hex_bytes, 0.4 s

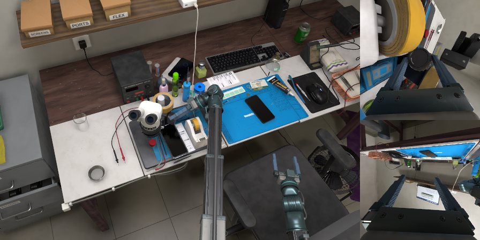R 504 1193 579, 14 27 95, -99 0 14, 80. L 14 1248 817, -82 49 -30, -30 -81 -51, 66. Camera 2191, 3 84 54, 100 -3 0

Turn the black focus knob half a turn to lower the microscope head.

8018008018008008000008028077F58067F17C4109
